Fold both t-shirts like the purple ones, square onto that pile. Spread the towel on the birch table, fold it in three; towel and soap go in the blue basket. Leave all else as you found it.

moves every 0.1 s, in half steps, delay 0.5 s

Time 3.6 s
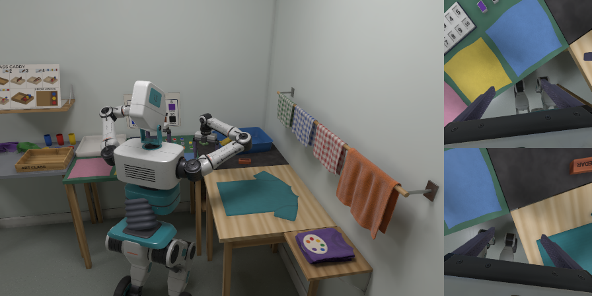C526 R479728672500600500595500470128e532672620 L406716682500600500595500470128e332662685

hold
R502488499500502500500 L497490503
R504470499502504499500 L494476508502500499500
R507454499504506499500 L489462512504500499500
R509444498504506499500 L486454514
R510436497503508497500 L484446519504500499500
R512430498503510497500 L483442520504500499500e490476482
R512424495503510497500e489456483 L480438520504500499500e488462471
R513420494503510497500e482442473 L481436521504500499500e487452464
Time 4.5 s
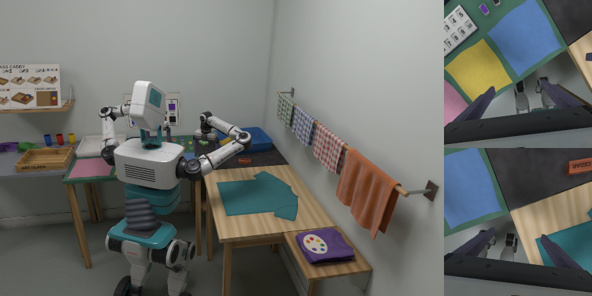C526 R480724672500600501595500468128e532671620 L405712683501600501595500470128e331661685

R513418497505510496500e477434467 L481434521506500498500e491456465
R513418497506510498500e472432464 L480432522507500499500e494460465
R513418497506510498500e469436463 L480432522506500500500e499458462
R515418495504510499500e467446470 L481432521506500500500e503460463
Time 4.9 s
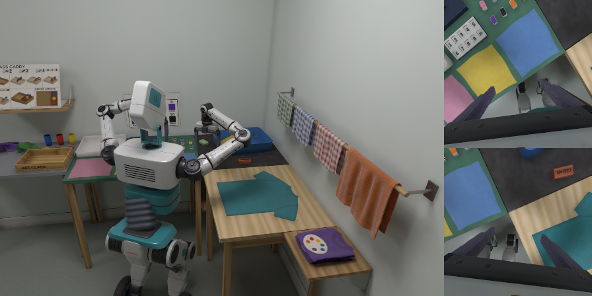C526 R482709671502600504592500462128e531666618 L401700687501600504595500470128e329658682

R513422497503510497500e466452476 L483434523506500498500e505472475
R513424497505510496500e467460483 L483438523506500498500e506478479
R512428498505510496500e472470492 L483444520504500499500e510474475
R512436498504508499500e475478498 L486446517506500500500e512476477
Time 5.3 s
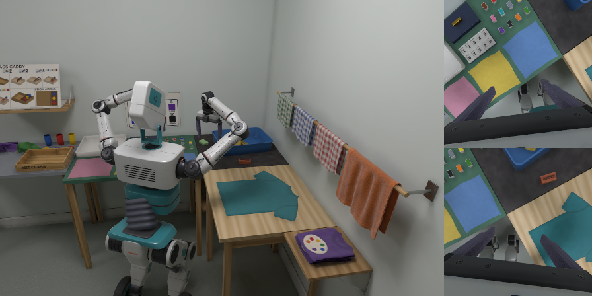C526 R485691670504600507589500455128e526652611 L397685692503600508595500470128e327648674

R512444498504508499500e474476494 L487452516e513482484
R509452498503506497500e469470485 L489460515504498499500e510482484
R504468499503504497500e474474485 L491474511e504486483
R502486499 L495488504
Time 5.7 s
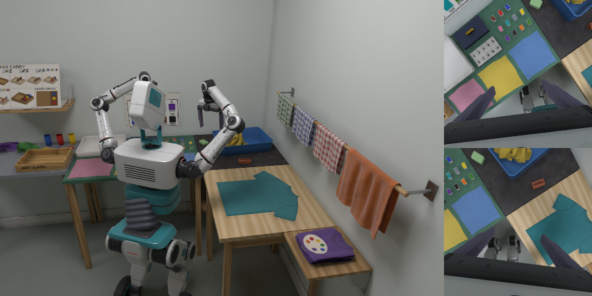C526 R488673669506599510585500448128e519641605 L393671697504599511595499470128e328641668

hold
hold
hold
B500500498
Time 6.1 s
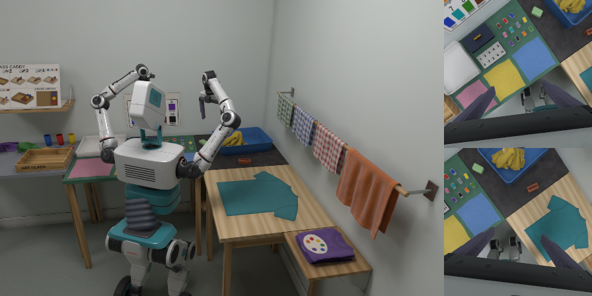C526 R490661669508599512583500444128e513635604 L390661700505599514596500470128e331637664

B500500491
B500500482
L502500499 B500500473
R502500499 B500500464
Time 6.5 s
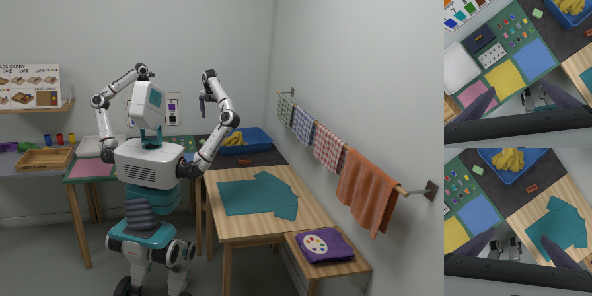C526 R490660669508599513582500443128e511634603 L390660700504599514596500470128e331636663

B500500456
L503500500500502500500 B500500449
B500500442
B500500436
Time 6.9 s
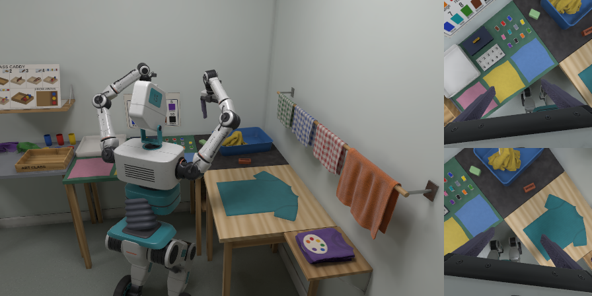C526 R493660666509599513580500440128e512634600 L394660701505599514594500467128e333636665

R502500499 B500500431
B500500427
B500500424
B500500422
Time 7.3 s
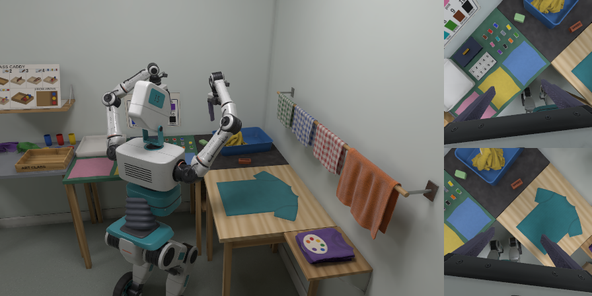C526 R503660652511599511571500429128e512634586 L410660702507599513588500453128e344636674

B500500420
R499500498 L502500499 B500500419
B500500420
B500500423
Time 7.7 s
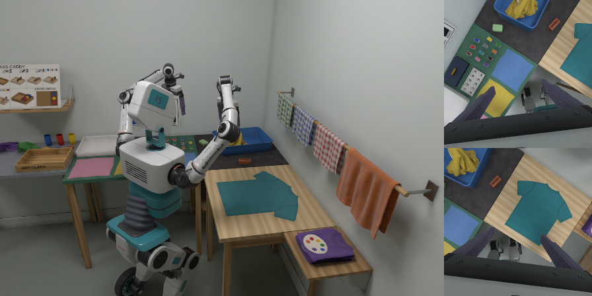C526 R515660630513599509554501416128e510634564 L435660698510599511576500435128e363636685

B500500425
L498500501 B500500429
B500500433
B500500439
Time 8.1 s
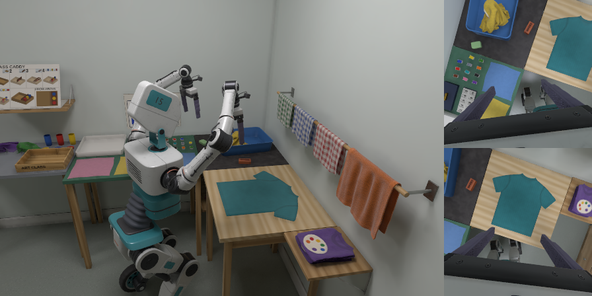C526 R522661602514599505532501405128e500634539 L461660688512599508558500418128e388636693

B500500445
R501500502 B500500453
B500500460
R500500503 L498500501 B500500468
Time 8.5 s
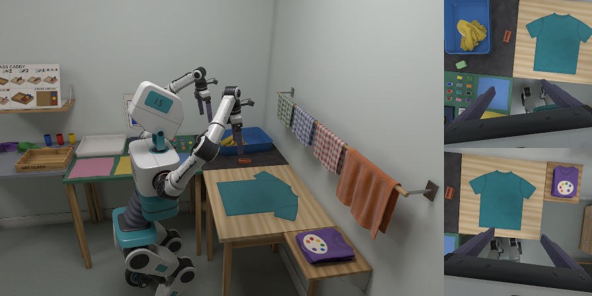C526 R522661576515599502509501400128e487634519 L482660673514599506538500407128e413636695

B500500477
B500500486
R500500503 L500500503 B500500494
hold
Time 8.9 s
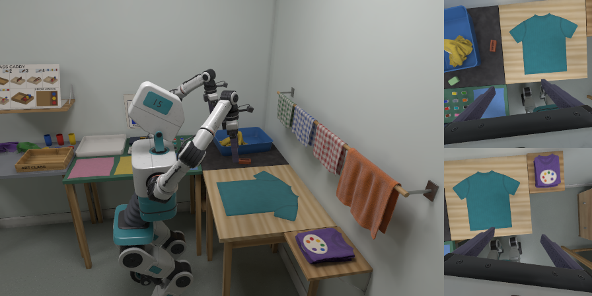C526 R518661558515599500493501400128e473634507 L495660660514599503523500403128e431636692

hold
hold
hold
B504500500
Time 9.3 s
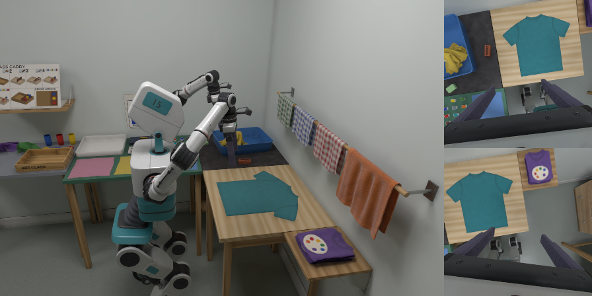C526 R516660551515599499487501401128e467634502 L499660655515599502516500401128e438636690

B516500501
B531500501
B544500502
B551500502
B550500502
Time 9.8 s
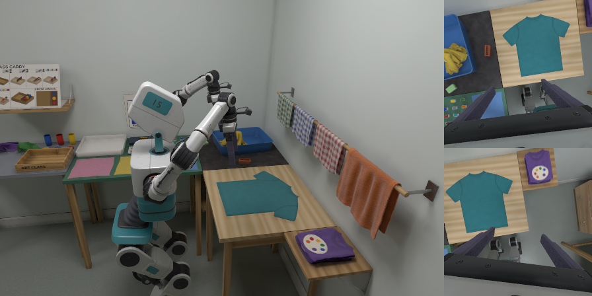C526 R516661551515599498487500401128e467634502 L499660655515599502516500401128e438636690

B542500502
B529500501
B512500500
hold
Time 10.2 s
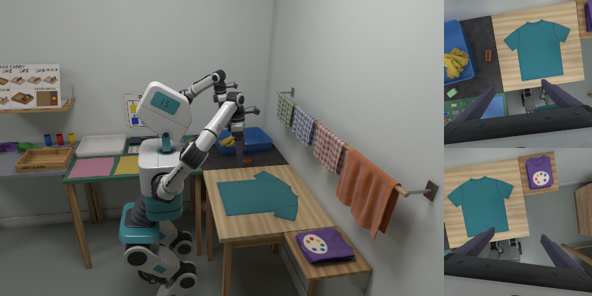C526 R528660554516599498487500401128e479634504 L510660658515599502517500401128e450636693

hold
hold
hold
hold
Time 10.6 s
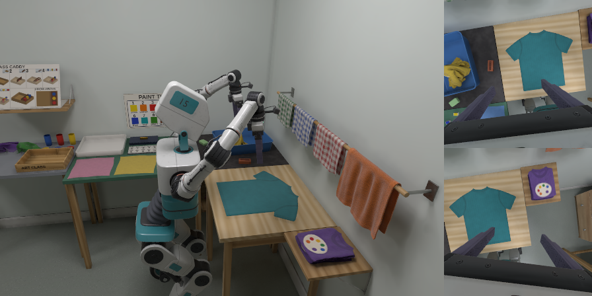C526 R547661558515599498488500401128e498634508 L529661661514599502517500402128e468636696

hold
R495512512500498500497 L507514502500498500496
R487524524500498500493 L515530505502494499491
R485532531500498503500 L519542510502492499500
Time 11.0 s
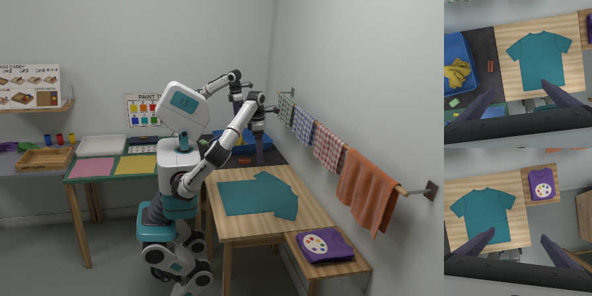C526 R547660558515599499488500401128e498634508 L528660661515599502517500401128e468636696

R482534534500496503488 L522546510500492497485
R481538540500496503500 L525548510502492496500
R480540541501496502495 L525552510502490496493
R477544544501496502500e504498507 L528556511502488496500e502514514
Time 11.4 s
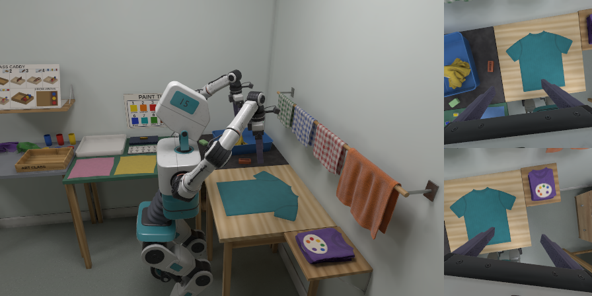C526 R546662558515599499488500401128e498634508 L529661661515599503518500402128e468636696

R476546546500496503494e505498512 L529560512502488496492e503512513
R476548549501494504500e509498516 L529562512502490496500e509516513
R475552550501494504494 L533566514502490496492e512520514
R473554552500496503500 L533568514502488496500e513520512
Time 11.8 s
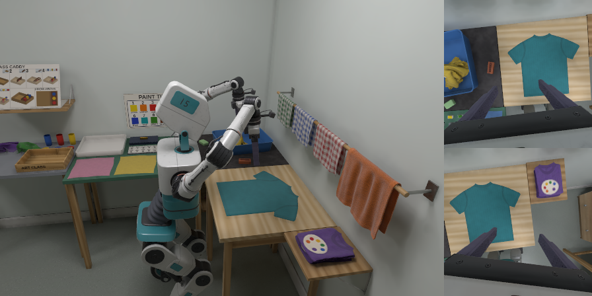C526 R543669566514599498491500400116e500635508 L534671663517598505524501403113e469640700

R471554556501494502493 L533568514502486496492e516520510
R470556557503494503500 L536568514502486496500e516518507
R471558556501494504493 L536570514502488496492e516520507
R473558557501494504500 L533572514502488496500e518520506
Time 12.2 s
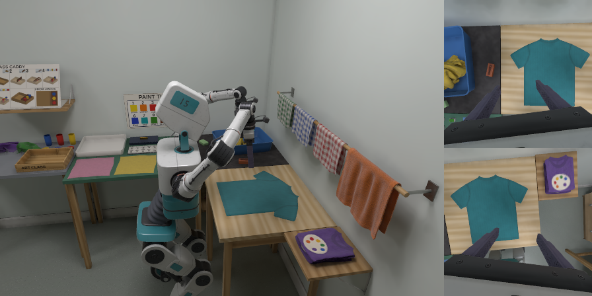C526 R538679576512599499494500400105e501635511 L540685666519598508532501405098e471643703

R471558559500494503494 L533572514500486494492e520520504
R468558558500494503500 L534570513502486493500
R468558558503494503493 L533568514503488495492
R471558559503494503500 L533566514502488496500
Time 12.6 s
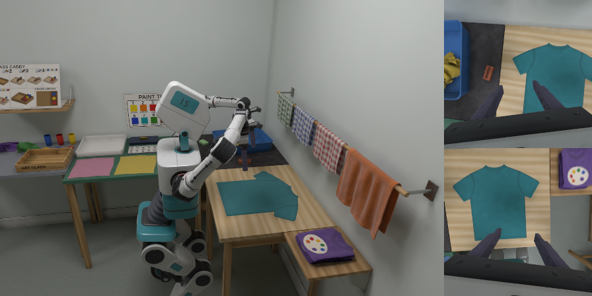C526 R531692588511599499498499400092e504634517 L548700669521597511542502409082e474647705

R471558559501494504493 L533566514502488496493
R471558559501494504500e509510560 L532564512502488496500e525518492
R470558557501494502494 L529560512502488496494e523516491
R471556556501496502500 L528556511502490496500e523520493
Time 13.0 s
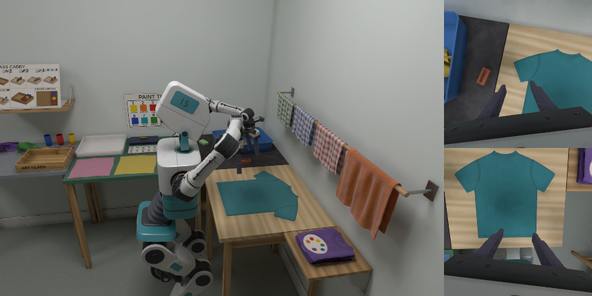C526 R525705601508600499503498400079e508634528 L555716672523596515551501414066e479652706

R473554555503496503494 L526554512502492496495e522520495
R474554553501494504500 L525550510502492496500
R473552552500494503495 L522544510502492496496
R475550550501496502500 L521540509500492497500e517528499
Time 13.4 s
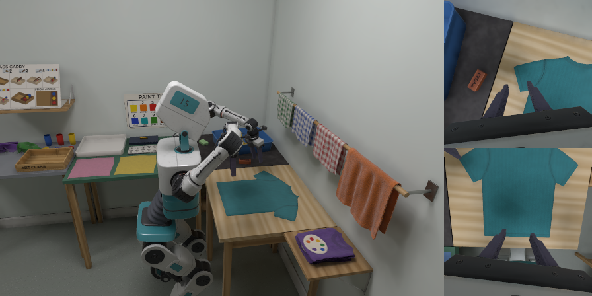C526 R518718614505600499507499400065e511637541 L563731675523595519559501419051e485657705

R477544544501496502500 L515534505500494497500
R487526524e515528524 L508518503
R497508508e531534500 L503504500
Re536538490
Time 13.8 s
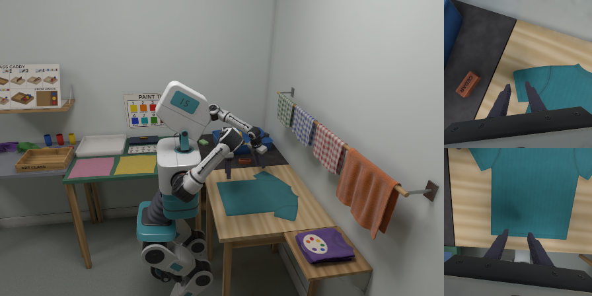C526 R512730626503600500511499401053e513641555 L568743678524595522565501424040e491661703

R500500500500500500495e535540491 L500500500
R493510511500498500500e529544507
R485528529501496502491e513542528
R481538537
